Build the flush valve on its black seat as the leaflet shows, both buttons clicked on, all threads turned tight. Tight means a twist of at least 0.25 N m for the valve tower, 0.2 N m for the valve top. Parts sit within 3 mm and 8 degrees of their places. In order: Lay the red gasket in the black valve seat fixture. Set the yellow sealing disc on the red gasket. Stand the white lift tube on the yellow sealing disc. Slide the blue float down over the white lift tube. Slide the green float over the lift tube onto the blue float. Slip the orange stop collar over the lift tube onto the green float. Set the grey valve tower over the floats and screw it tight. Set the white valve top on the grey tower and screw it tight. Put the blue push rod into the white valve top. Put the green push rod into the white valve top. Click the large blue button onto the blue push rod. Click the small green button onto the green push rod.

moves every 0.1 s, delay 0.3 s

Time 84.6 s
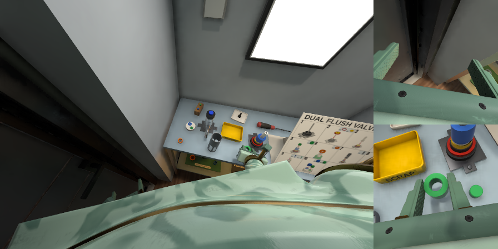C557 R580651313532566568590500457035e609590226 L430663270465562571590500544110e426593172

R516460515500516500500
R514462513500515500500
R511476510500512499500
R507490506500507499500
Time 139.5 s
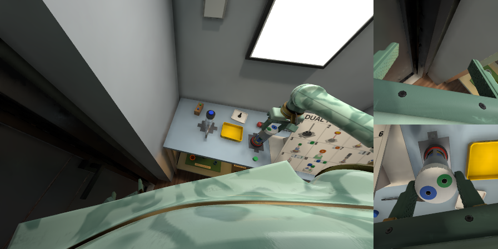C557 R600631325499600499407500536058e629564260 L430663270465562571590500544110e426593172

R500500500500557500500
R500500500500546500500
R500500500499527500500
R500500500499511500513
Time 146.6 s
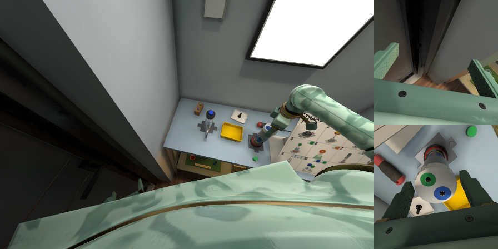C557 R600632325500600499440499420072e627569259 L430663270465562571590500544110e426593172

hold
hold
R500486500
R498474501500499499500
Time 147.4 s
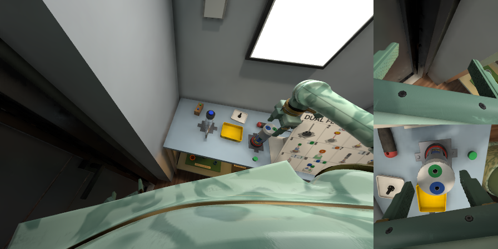C557 R599624326502600499490499401072e629564262 L430663270465562571590500544110e426593172

R463504532500485489482e465533543
R460507536501484489500e458532543
R457508536503484489500e454529540
R456507535504484488500e452525535
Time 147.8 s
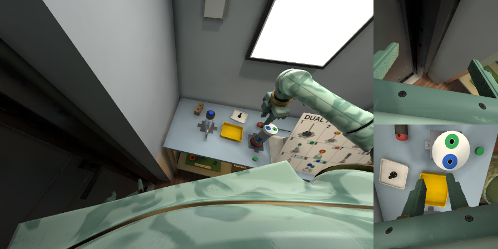C557 R588622336516599500507499400024e620572277 L430663270465562571590500544110e426593172

R455506533504484488500
R454505533505483489500
R452506532505483489500
R452505531506483489500
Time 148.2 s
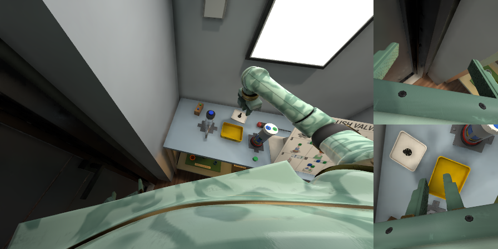C557 R570625351531595509530499405024e600583292 L430663270465562571590500544110e426593172

R451505530507484490500
R451505529507484491500
R450506528508483491500e458499514
R449508527508483491500
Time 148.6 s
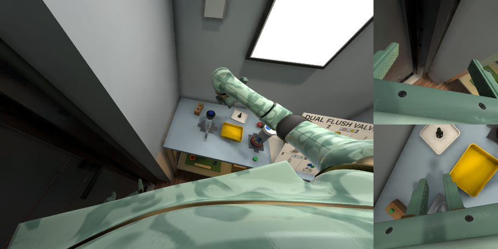C557 R553627363541589522549499413024e585586300 L430663270465562571590500544110e427593172

R450514523509483492500
R453520519509484493500
R462530510509484494500
R474537500508485495500
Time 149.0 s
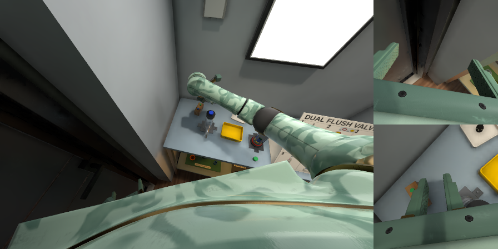C557 R530630376546578544570499429024e563584309 L430663270465562571590500544110e427593172

R487540498508486496500
R495538502507488497500
R500527504504492498500
R500514502
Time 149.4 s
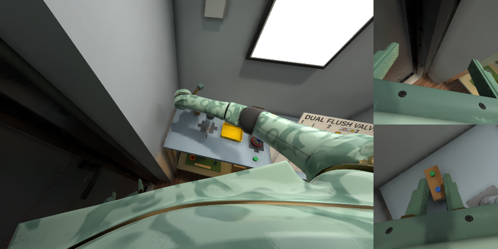C557 R519643379541567562583500445024e554585308 L430663270465562571590500544110e427593172

hold
hold
hold
hold
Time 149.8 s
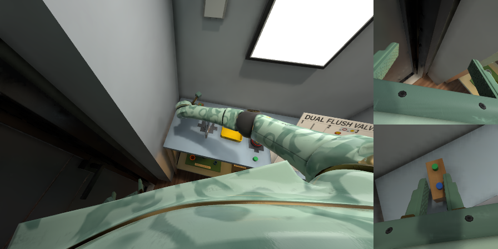C557 R518650380538564567587500451024e553586307 L430663270465562571590500544110e427593172

R501501499
hold
hold
R500500499
hold
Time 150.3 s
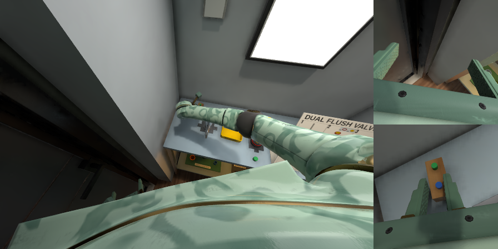C557 R519650380538564567587500450024e553586306 L430663270465562571590500544110e427593172

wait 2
Re499507494
Re498513487
Re496516484
Re495515484
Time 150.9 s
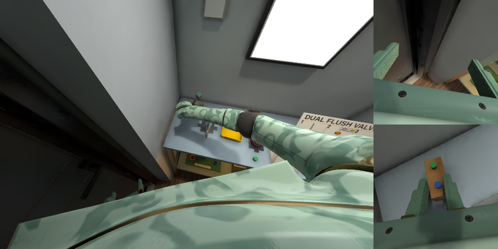C557 R519650380538564567587500451024e553587306 L430663270465562571590500544110e426593172

R500500500e493514483
Re492513483
Re491511484
R501500499
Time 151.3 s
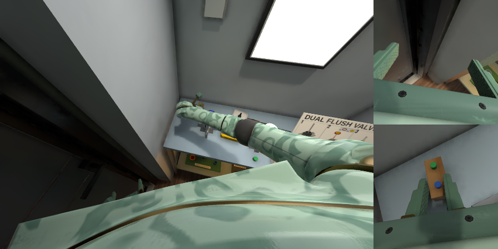C557 R518650380538565566587500450024e551594299 L430663270465562571590500544110e426593172

hold
hold
hold
R501505503
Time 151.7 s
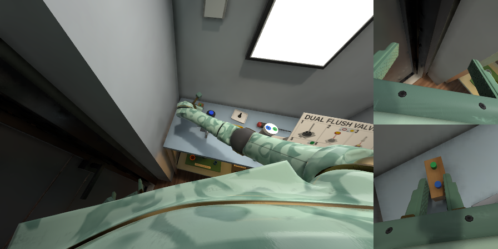C557 R518650380538564566587500451024e548597295 L430663270465562571590500544110e427593172

R502511506500499500500
R503512506
R502510504
R501506502
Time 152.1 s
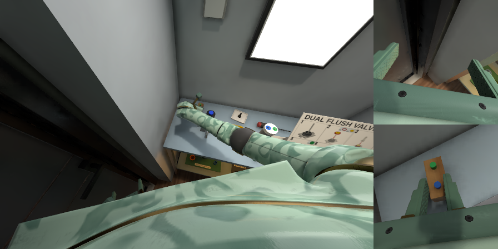C557 R519653381538564567587500451024e548596296 L430663270465562571590500544110e427593172

hold
hold
R500499500500500500484
hold
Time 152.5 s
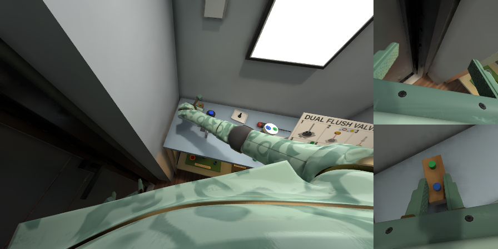C557 R520656382537564567587500451024e546595297 L430663270465562571590500544110e427593172

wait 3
R500500500500500500497
R500500500500500500497
R500500500500500500497
R500500499500500500497
R500500499500500500497
R500498500500500500497
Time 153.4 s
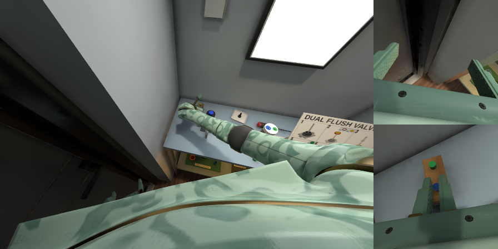C557 R520656382537564567587500451011e546595297 L430663270465562571590500544110e427593172

R501487500500500500497
R501476500500500500497
R502469499500501500497
R505466497500502500497
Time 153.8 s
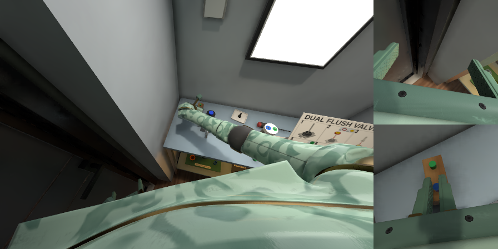C557 R519655382537564567587500451011e546595297 L430663270465562571590500544110e427593172

R514464491500505500497
R526463485500509500497
R537466479500511500500
R542469475500511500500
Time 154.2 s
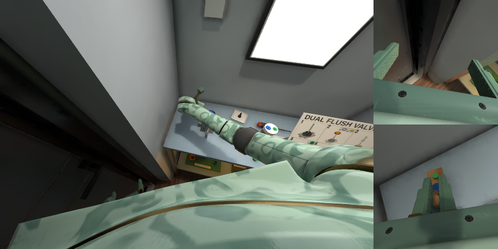C557 R522640381539564566586500449011e553597295 L430663270465562571590500544110e427593172

R545474473500511499500
R546478472500511499500
R547482471500511499500
R548485470500511499500
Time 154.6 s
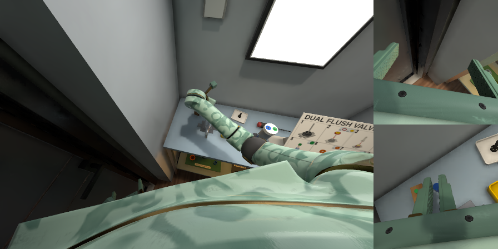C557 R538627371548565559578501437011e560603286 L430663270465562571590500544110e426593172

R549488470500511499500
R548489470500511499500
R548488470500511499500
R548488470499511500500
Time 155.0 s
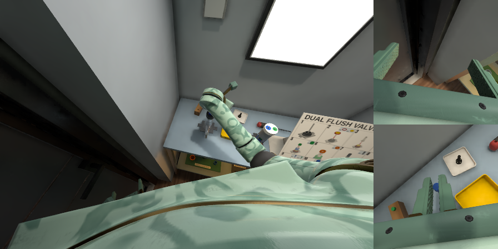C557 R557620359556565552568500426011e567608276 L430663270465562571590500544110e426593172

R548486470499512500500
R547485470500511499500
R543486472500510499500
R539489475500509500500
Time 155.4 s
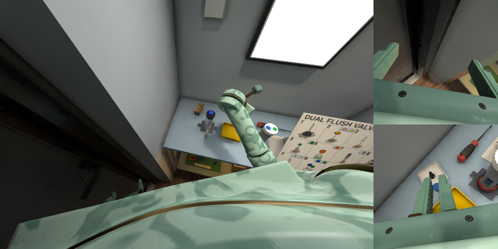C557 R577615346563565543556500417011e572610265 L430663270465562571590500544110e426593172

R529497481500508500500
R517504489500505499500
R508505495499503499500
hold
